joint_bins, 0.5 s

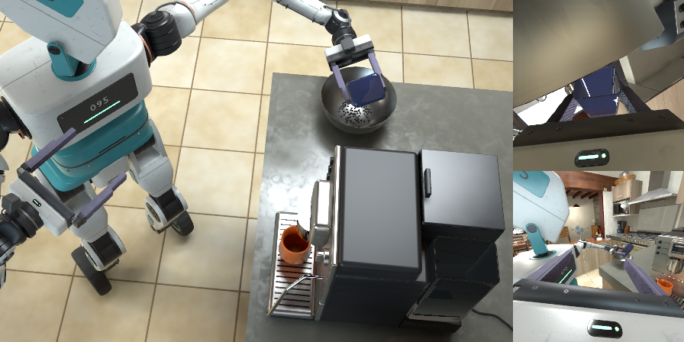R joints 55 35 -4 110 -47 84 -10, 331 -100 1325, -22 97 -7, 95 20 -22, 128. L joints 110 104 -129 70 15 62 50, 454 596 1076, 89 -46 2, 43 86 28, 85. Torso joints 382. Camera 1037 -273 2421, -38 32 -87, 64 77 1

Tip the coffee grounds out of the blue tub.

128 128 128 128 128 128 128 255 124 139 179 150 59 109 97 161 128
